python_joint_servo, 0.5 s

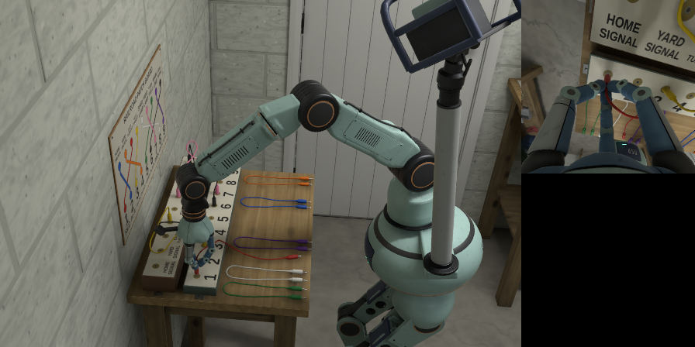R joints -23 41 76 -1 56 128, 535 246 81, -2 4 -100, -26 -96 -4, 3, tips 0 -13 148, 8 3 146, -7 0 146. Torso joints 275. Base. Camera 269 1469 1239, 7 -82 -57, -100 -9 2
arm.servo_j([-0.404, 0.713, 1.319, -0.010, 0.983, 2.241])
arm.gripper.move(0.003)
arm.move_thumb(0.000, -0.013, 0.148)
arm.move_index(0.008, 0.003, 0.146)
arm.move_middle(-0.007, 0.000, 0.146)
torso.move(0.275)
base.move(0.000, 0.000, 0.000)

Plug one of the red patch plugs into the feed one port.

arm.servo_j([-0.404, 0.730, 1.313, -0.010, 0.973, 2.241])
arm.gripper.move(0.000)
arm.move_thumb(0.000, 0.004, 0.139)
arm.move_index(-0.009, -0.006, 0.135)
arm.move_middle(0.010, -0.006, 0.135)
